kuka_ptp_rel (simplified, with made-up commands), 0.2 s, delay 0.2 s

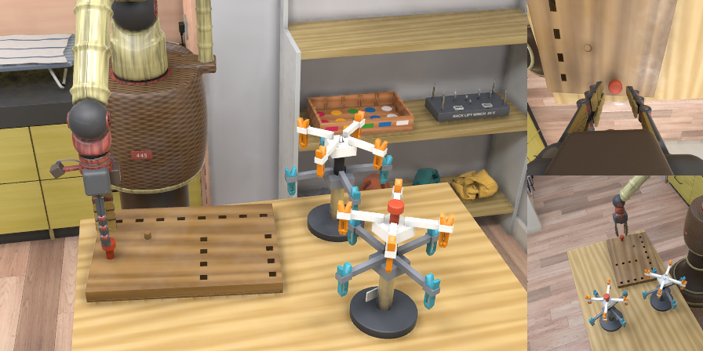R joints 3 32 28 76 0 44 -99, 688 -29 106, 0 0 -100, 99 11 0, 47. Torso joints 277. Camera 1973 252 1059, -84 5 -54, 6 100 0

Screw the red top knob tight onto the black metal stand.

; hold
